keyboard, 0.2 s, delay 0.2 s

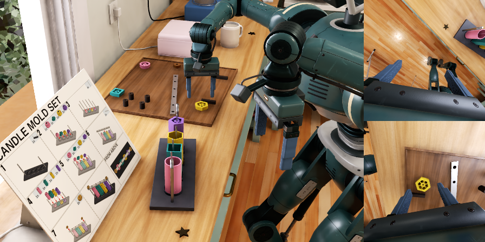R 63 720 1378, 0 100 0, -100 0 -6, 65. L 175 502 747, 0 100 0, -25 0 97, 110. Base. Camera 786, 0 51 86, 100 0 0

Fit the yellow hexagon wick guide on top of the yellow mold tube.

-
